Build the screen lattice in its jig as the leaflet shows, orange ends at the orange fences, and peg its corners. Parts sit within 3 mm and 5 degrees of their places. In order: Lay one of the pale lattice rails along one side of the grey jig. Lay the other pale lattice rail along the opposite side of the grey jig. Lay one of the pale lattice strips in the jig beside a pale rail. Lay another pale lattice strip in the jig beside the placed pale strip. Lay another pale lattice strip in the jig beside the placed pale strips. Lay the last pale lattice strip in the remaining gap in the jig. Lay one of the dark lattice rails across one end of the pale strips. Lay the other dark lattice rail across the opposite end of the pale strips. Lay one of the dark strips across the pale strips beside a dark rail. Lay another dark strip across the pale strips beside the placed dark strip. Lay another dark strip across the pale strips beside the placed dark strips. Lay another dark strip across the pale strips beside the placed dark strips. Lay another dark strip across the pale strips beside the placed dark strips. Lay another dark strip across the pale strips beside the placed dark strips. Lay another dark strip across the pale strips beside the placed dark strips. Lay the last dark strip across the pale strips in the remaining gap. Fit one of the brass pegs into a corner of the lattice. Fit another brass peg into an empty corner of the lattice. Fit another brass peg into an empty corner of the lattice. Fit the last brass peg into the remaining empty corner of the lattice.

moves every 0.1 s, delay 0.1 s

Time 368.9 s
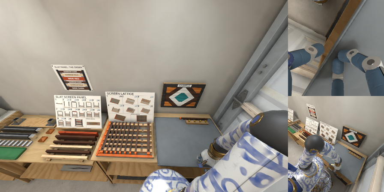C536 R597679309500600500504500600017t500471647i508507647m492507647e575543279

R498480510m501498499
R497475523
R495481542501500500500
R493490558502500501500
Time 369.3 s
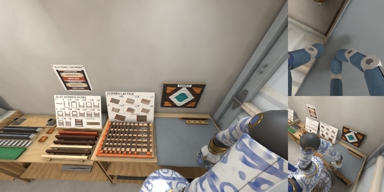C536 R596671316500600500504500600015t500471647i507505647m493505647e570541278

R493498568502500501500e512514529
R492500572503500500500e512518533
R491500573
R492500571503500500500
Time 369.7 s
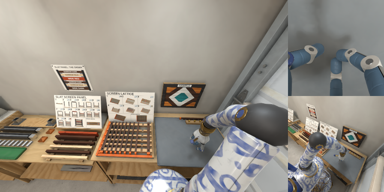C536 R593669340499600502504498600015t500471647i507505647m493505647e573546288

R492500571503500500500
R492500572503500499500
R492500572504500499500
R492500572
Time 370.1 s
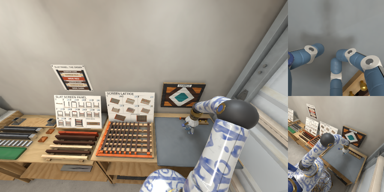C536 R589669374499600505504495600015t500471647i507505647m493505647e574560309

R493500567503500500500
R494501558503500499500
R496500539503500499500
R498500521
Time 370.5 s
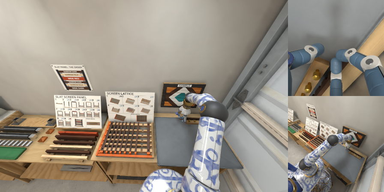C536 R586669398499600507505493600015t500471647i507505647m493505647e573573321

R501500508
hold
hold
hold
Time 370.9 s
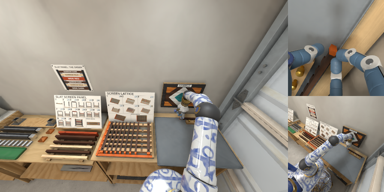C536 R586669404500600508505492600015t500471647i507505647m493505647e572577324

hold
hold
B500497500
B500488500
B500476500
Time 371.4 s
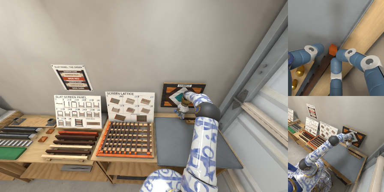C536 R586669404500600509505491600015t500471647i507505647m493505647e572577324

B499464500
B499456499
B499451499
R500500500 B499451500
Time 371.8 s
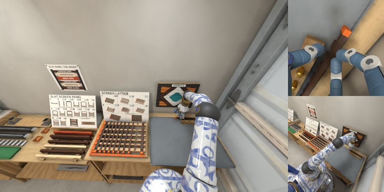C536 R586669404500600509505491600015t500471647i507505647m493505647e572577324

B499453500
B499459500
B500469500
B500482500
